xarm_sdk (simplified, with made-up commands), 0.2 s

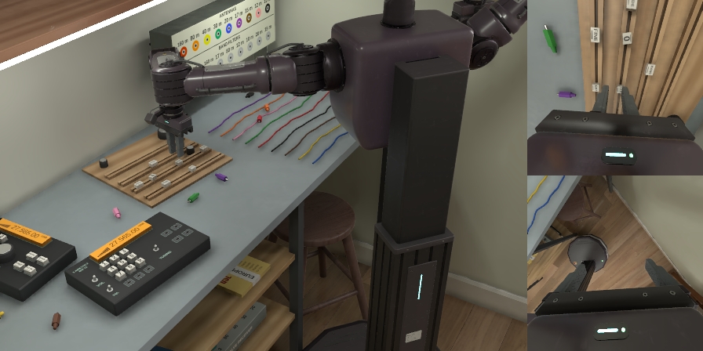R 327 -394 329, 0 0 -100, 0 -100 0, 110. L 435 483 79, 1 0 -100, 85 53 1, 23. Base. Camera -1244 736 1038, 81 -25 -53, -31 -95 -3
right.set_servo_cartesian([327.1, -393.7, 328.8, -180.0, 0.2, 0.0])
right.set_gripper_position(850)
left.set_servo_cartesian([434.7, 482.8, 78.7, 179.5, 0.2, 121.8])
left.set_gripper_position(178)
base.move(0.0, 0.0, 0.0)

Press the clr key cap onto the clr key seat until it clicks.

right.set_servo_cartesian([326.2, -393.9, 329.0, -179.9, 0.1, 0.0])
left.set_servo_cartesian([451.9, 476.0, 66.3, 179.9, 0.0, 121.8])
base.move(0.0, -0.1, 0.0)
